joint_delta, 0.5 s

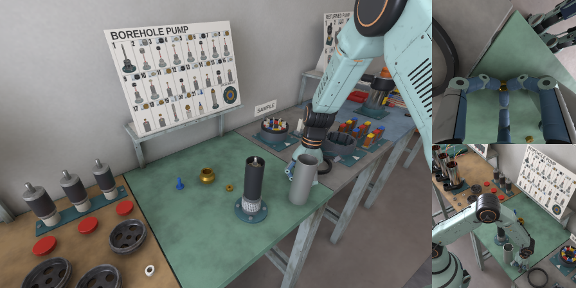R joints 33 40 106 14 35 -146, 365 -241 803, -7 12 -99, -18 98 13, 13, tips 0 -15 132, 12 7 132, -12 7 132. Torso joints 269. Base. Camera 75 308 1336, 70 -46 -55, -57 -82 -3

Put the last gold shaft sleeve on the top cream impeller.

R478485439480571549487t500504497i493496496m507496495 B500500500
